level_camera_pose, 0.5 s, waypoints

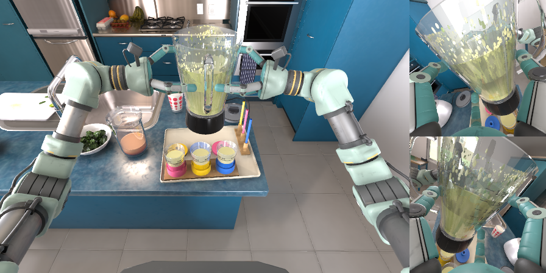R 55 236 482, -97 1 26, 26 10 96, 122, tips 0 -80 145, 50 44 145, -48 37 146. L -47 236 484, 98 6 21, 21 -9 -97, 120, tips 0 80 145, 46 -44 146, -49 -36 146. Base. Head 0 43. Camera 643, 0 69 73, 100 0 0
R514559370403501526526510596122t500500500i500500500m500500500 L488559371598506521521491403120t500500500i500500500m500500500 B500500500 E500500

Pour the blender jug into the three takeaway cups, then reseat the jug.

R511558369403500523523510597107t500513503i500485502m504487501 L490558370598504518519491402106t500488503i504515502m506511501 B513460530
